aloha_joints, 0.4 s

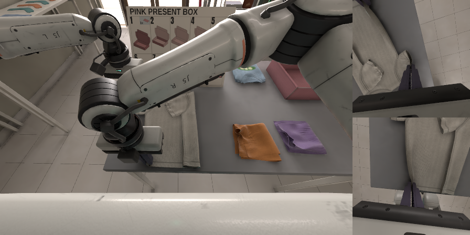R joints 103 -8 -100 105 -79 78 -68, 261 88 820, 0 -5 -100, -3 -100 5, 4. L joints 99 35 -101 90 -80 82 -136, 500 161 834, -2 -6 -100, 16 99 -6, 4. Torso joints 260. Base. Head 0 55. Camera 142 0 1218, 57 0 -82, 0 -100 0
[1.724, 0.615, -1.764, 1.572, -1.399, 1.432, -2.365, 0.03, 1.805, -0.144, -1.747, 1.834, -1.372, 1.359, -1.182, 0.03, 0.260, 0.000, 0.000, 0.000, -0.001, 0.960]

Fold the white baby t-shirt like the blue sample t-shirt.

[1.783, 0.524, -1.752, 1.544, -1.384, 1.514, -2.274, 0.05, 1.815, -0.066, -1.725, 1.923, -1.403, 1.314, -1.156, 0.05, 0.260, 0.000, 0.000, 0.000, 0.000, 0.960]
